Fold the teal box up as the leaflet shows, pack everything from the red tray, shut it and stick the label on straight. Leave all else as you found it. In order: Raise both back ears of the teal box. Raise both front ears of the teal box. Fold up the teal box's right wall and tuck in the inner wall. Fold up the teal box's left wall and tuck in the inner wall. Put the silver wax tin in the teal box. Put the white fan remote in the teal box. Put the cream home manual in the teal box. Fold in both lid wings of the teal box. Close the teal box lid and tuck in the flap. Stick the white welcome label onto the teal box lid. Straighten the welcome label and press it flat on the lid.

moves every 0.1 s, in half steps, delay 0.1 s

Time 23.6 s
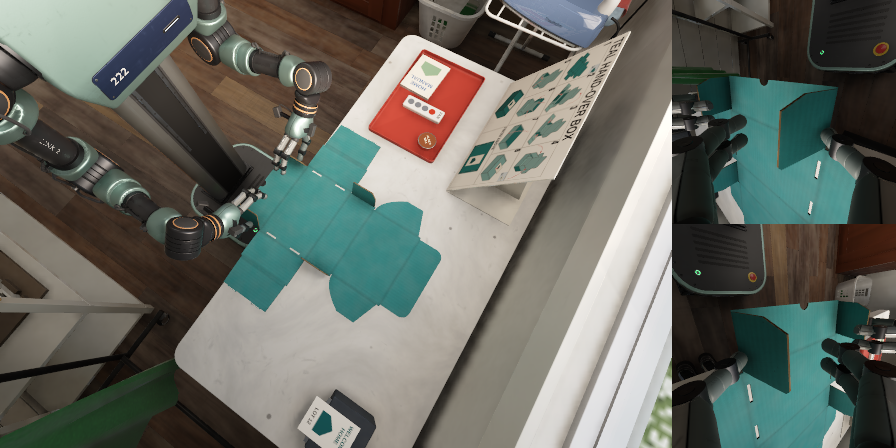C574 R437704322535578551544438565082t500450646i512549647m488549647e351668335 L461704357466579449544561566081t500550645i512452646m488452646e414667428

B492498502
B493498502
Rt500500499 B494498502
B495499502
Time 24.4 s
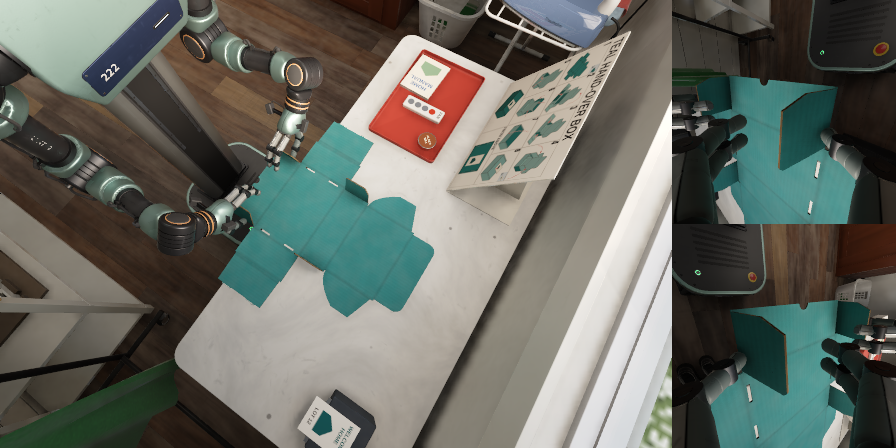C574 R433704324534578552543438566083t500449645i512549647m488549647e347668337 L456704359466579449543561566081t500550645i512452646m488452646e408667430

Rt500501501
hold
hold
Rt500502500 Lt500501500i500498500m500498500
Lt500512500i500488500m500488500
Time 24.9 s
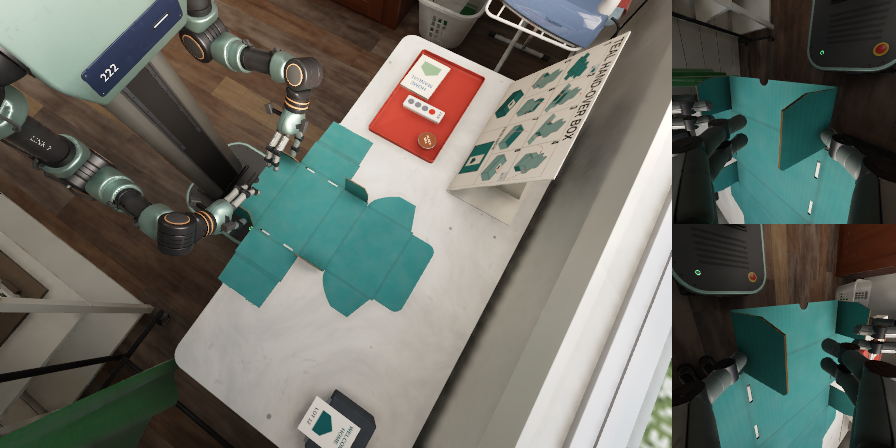C574 R433704324534578552543438566083t500449646i512549647m488549647e346668337 L456704359466579449543561566081t500550645i512452646m488452646e408667430

Lt500530495i500470496m500470496
Lt500542486i500456487m500456487
Rt500499500 Lt500539481i500460482m500460482
Lt500523486
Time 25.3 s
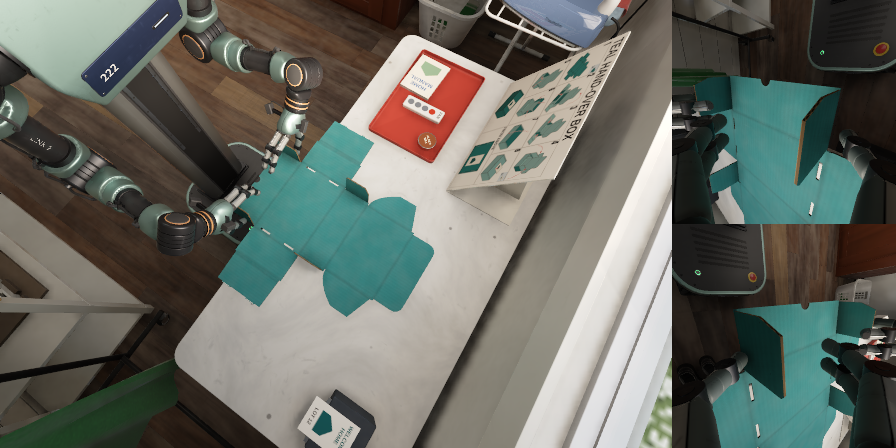C574 R433704324534578552543438566081t500451645i512549647m488549647e346668337 L456704359466579449543561566126t500578641i512423643m488423643e408667430

Lt500511492i500489492m500489492
Lt500504496
Lt500502498
Lt500501499
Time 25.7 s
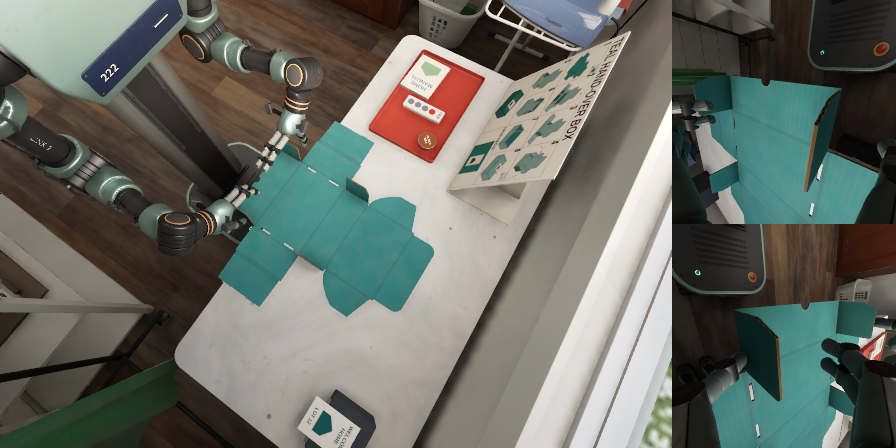C574 R433704324534578552543438566082t500450645i512549647m488549647e347668337 L456704359466579449543561566126t500602627i512398629m488398629e408667430

Rt500495501i500505501m500505501
Rt500488502i500514501m500514501 Lt500500499
Rt500480501i500520500m500520500
Rt500483500i500515500m500515500
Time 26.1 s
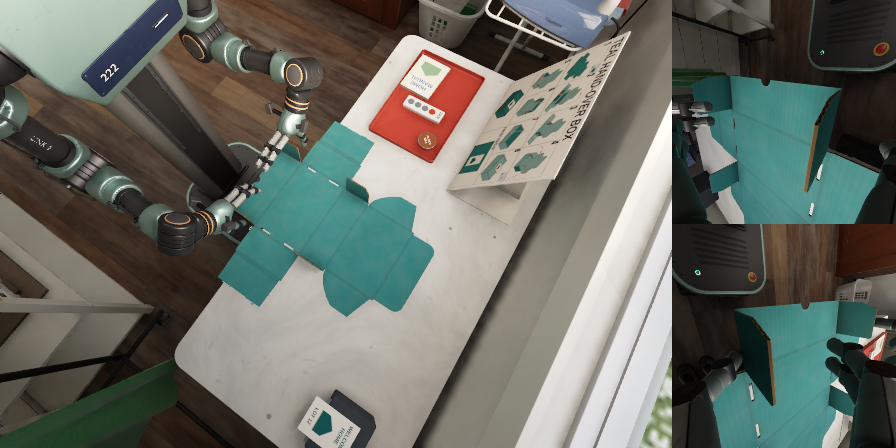C574 R433704324534578552543438566101t500441647i512558648m488558648e347668337 L456704359466579449543561566126t500602626i512398629m488398629e408667430

Ri500512499m500512499
Rt500493498
Rt500497499
hold
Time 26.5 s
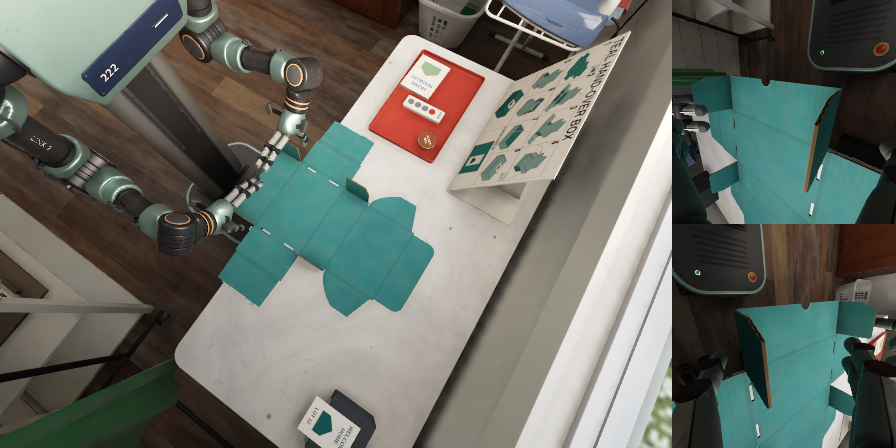C574 R433704324534578552543438566126t500426646i512574647m488574647e346668337 L456704359466579449543561566126t500602625i512398629m488398629e408667430

R504494497t500506500i500494500m500494500 L499496504496500503500t500499500
R517478490t500512500i500488500m500488500 L500488512481502511500t500495504i500504503m500504503
R536466481t500511499i500489499m500489499 L501484520468502518500i500506504m500506504
R565470475504500497500t500502500i500499500m500499500 L500482526463502525500t500496504
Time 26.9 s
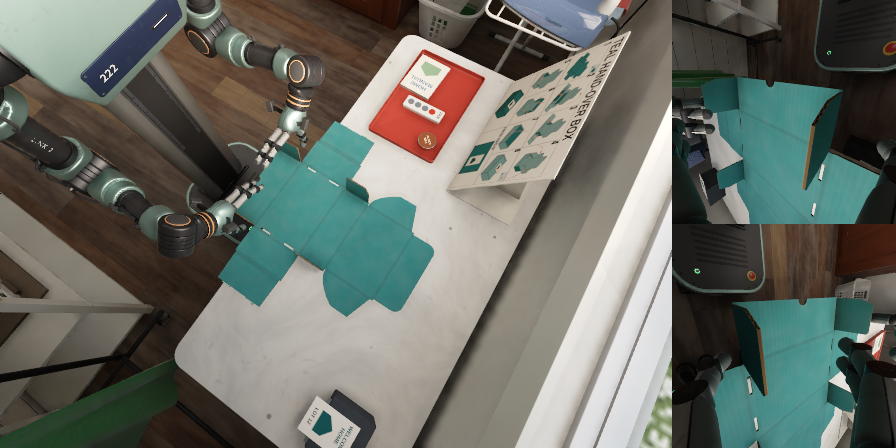C574 R435701322534578552543438565114t500434646i512565647m488565647e348669335 L456702360462573443541568560126t500599628i512400630m488400630e411668435

R586482480509500493500t500496500i500501500m500501500 L498486529461500527500t500497503
R591492504518500487500t500500499i500498500m500498500 L498490531457500528500t500501500
R591496528524502485500t500503500 L494496533456500530500t500496504i500505503m500505503
R582498539524502485500t500504500i500499500m500499500 L492500533454500530500
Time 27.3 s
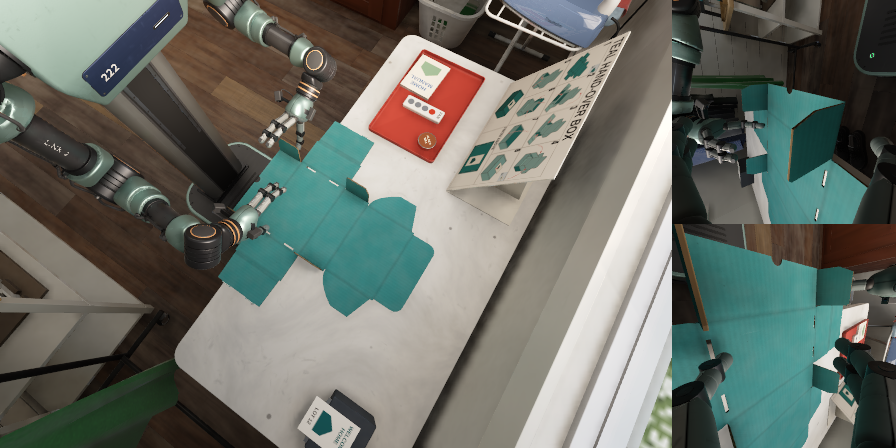C574 R453698321539571559539429559111t500435646i512562647m488562647e364670330 L456700366450545426525589537126t500597630i512404633m488404633e421665456

R572500539522502485500t500516502i500490501m500490501 L492504529456498530500t500494505i500505503m500505503
R550506528515500488500t500501500i500501500m500501500 L490506515461498525500t500494504i500504502m500504502
R526512515509500493500t500507501i500493501m500493501 L487502496470500518500t500494504i500504502m500504502
R509520505t500494499i500504499m500504499 L481498476478500513500t500495504i500505504m500505504
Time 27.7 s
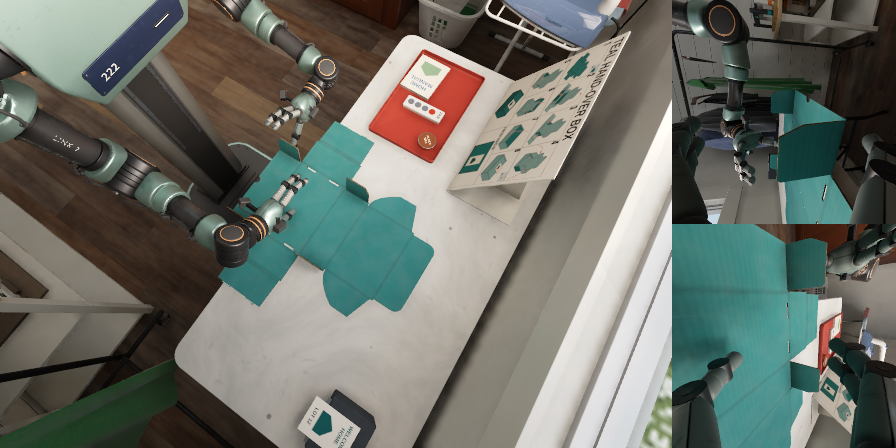C574 R467699328545558568532419549099t500443647i512558648m488558648e374669333 L454700371445511417506599509126t500590636i512410636m488410636e425664460

R500522500i500503499m500503499 L482492470488500516500t500496503
R496514499 L500478474508500527500t500496502i500504503m500504503
Rt500494498 L521466479524500541500t500496503i500506504m500506504
Rt500491499 L534468479532500546500t500494503i500505502m500505502
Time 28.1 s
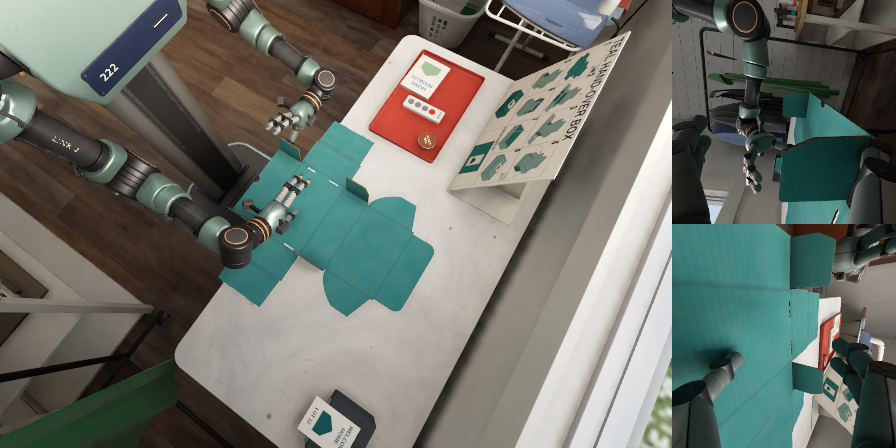C574 R467702328546557568532418548098t500445647i512560647m488560647e375668332 L453697366444500417490599507126t500586639i512415640m488414640e424666454

Rt500489498 L537476477533500550500
R498506502t500487498 L539482475533500550500
Rt500485498 L539486473533500550500
Rt500483497 L539488475533500550500
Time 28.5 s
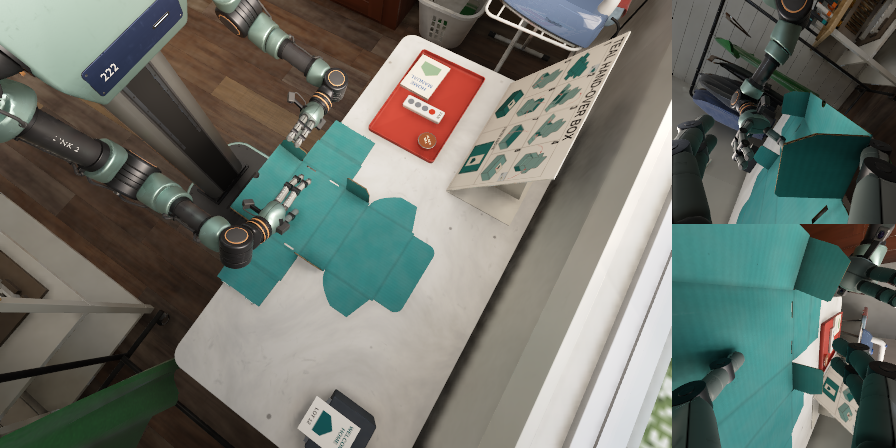C574 R468701328545558568532418548097t500446646i512561647m488561647e375668332 L461693361444500417456585530126t500584639i512419642m488419641e429667450

Rt500482497 L537494475533500550500
Rt500481496 L537498475533500550500
Rt500479496 L539502475535500550500
Rt500479496 L539508475535498550500
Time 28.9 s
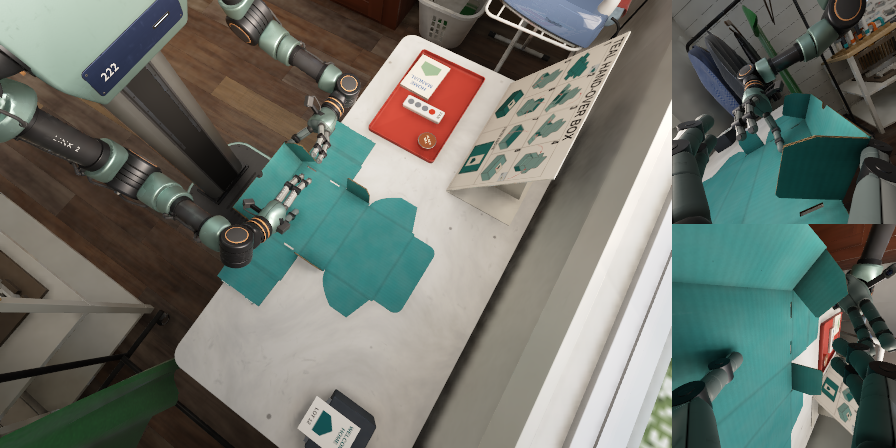C574 R468701328546558568532418548100t500444646i512561647m488561647e375668333 L470693356444499417430555547126t500584639i512419641m488419641e437668444

Rt500479495 L537514475535498550500
L535518475535500550500
Rt500480495 L535506475534500546500
Rt500479494 L533466475535498532500t500495503i500501501m500501501
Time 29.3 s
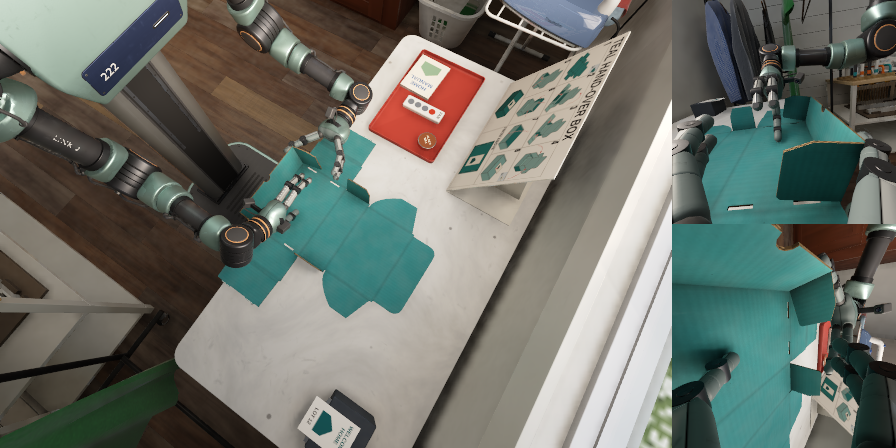C574 R468701329546557568531418548103t500441646i512561647m488561647e375668333 L477696351444499417418514555126t500584640i512419641m488419641e444668437

L537436473535496518500t500494503
Rt500478494 L557440462536494513500t500494503i500502501m500502501
L576466449536494513500t500494503i500504502m500504502
Rt500478494 L589486440538496515500t500501501i500501502m500501502
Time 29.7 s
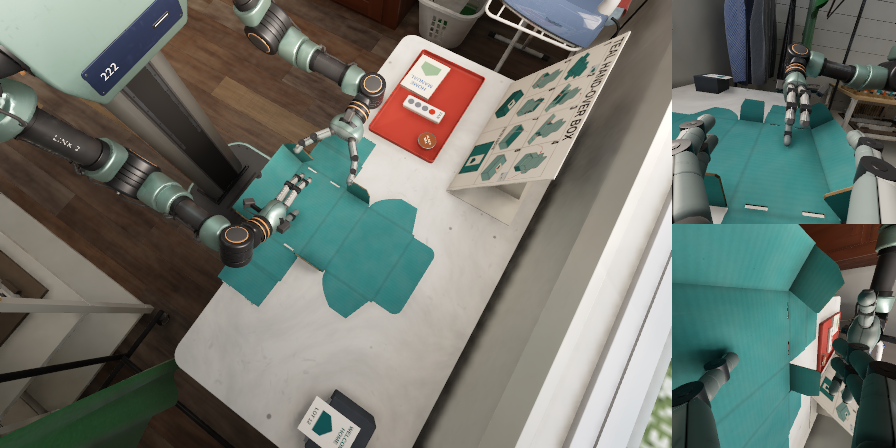C574 R468701329546557568531418548104t500440646i512561647m488561647e375668333 L488686344446512417416488553126t500577643i512420642m488420642e450666434

Rt500478493 L577512443538496513500t500501500i500500501m500502502
L555546456540494513500t500499501i500502502m500502502
Rt500477493 L526572470540494513500i500505503m500505503
L508568485532496512500t500489504i500509504m500509503
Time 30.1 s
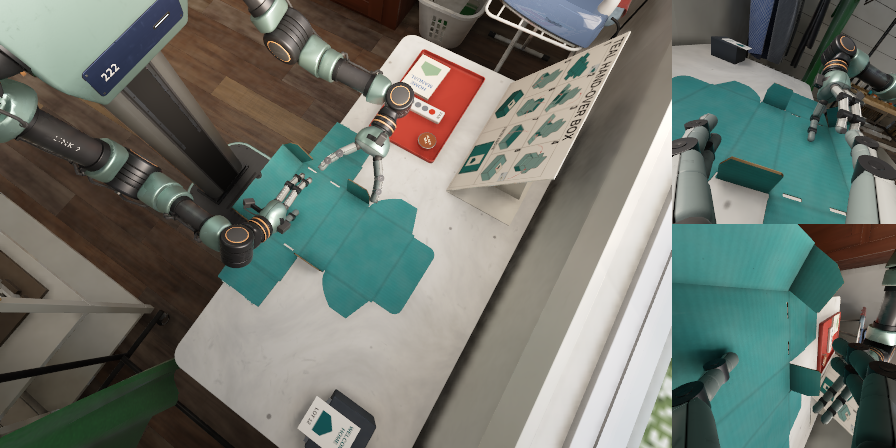C574 R468701329546557568531418548104t500440646i512561647m488561647e375668333 L502692334446529421417466544126t500577644i512422644m488423645e465659419

L501548492523498507500t500501500i500502501m500502501
Rt500476493 L497524496t500496502i500506502m500505502
Rt500476492 L498506498504498499500t500504499i500499500m500498500
Rt500476492
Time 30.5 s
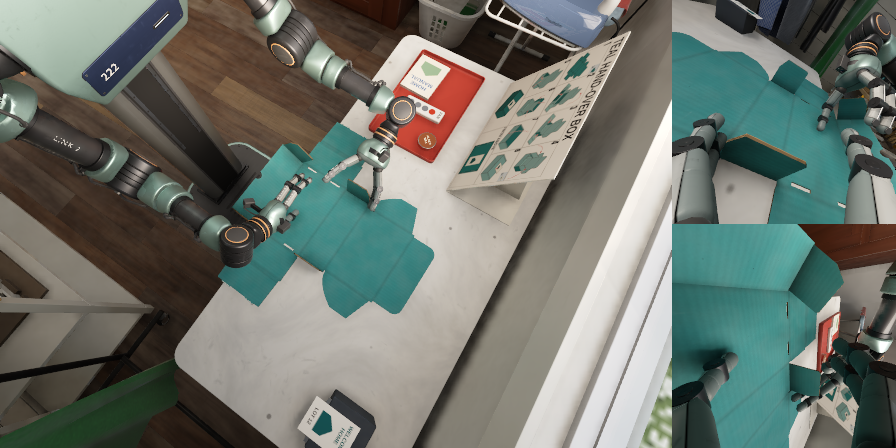C574 R468701329546557568531418548104t500440646i512561647m488561647e375668333 L503701332445537425418456538126t500573647i512428647m488428647e468656413

Rt500476492
Rt500476492
Rt500476492
hold
Rt500475492
L499498496
L499500496
hold
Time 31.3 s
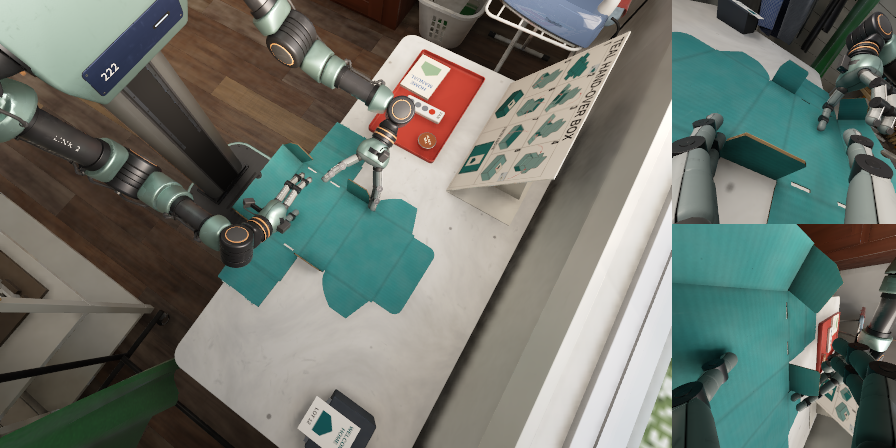C574 R468700329546557568531418548105t500439646i512561647m488561647e375668333 L503701332446537425418456537126t500576646i512426647m488426647e468657414

hold
hold
R494516497500502502500 L490492501500502500500i500499499m500499499
R495516495 L483488506500504500500
